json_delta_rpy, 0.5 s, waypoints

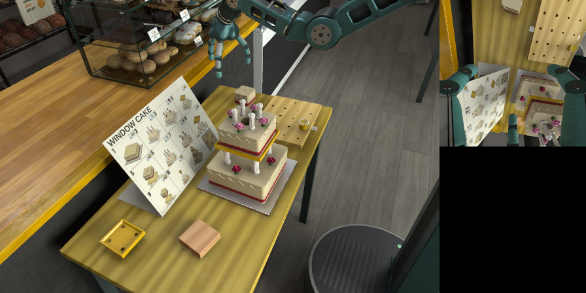R 668 -24 284, 1 0 -100, -95 32 -1, 135, tips 0 -76 153, 65 38 153, -65 38 153. Base. Camera 153 853 782, 41 -64 -65, -87 -49 -7

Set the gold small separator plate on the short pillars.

{"arm": {"position": {"x": 2.6, "y": 3.8, "z": -1.3}, "rotation": {"roll": -0.1, "pitch": 0.2, "yaw": 0.0}, "thumb": {"thumb_x": 0.0, "thumb_y": 0.6, "thumb_z": 0.0}, "index": {"index_x": 0.4, "index_y": 0.1, "index_z": -0.1}, "middle": {"middle_x": -0.4, "middle_y": 0.1, "middle_z": -0.1}}, "base": {"forward": 73.1, "left": 8.2, "turn_left": 13.5}}
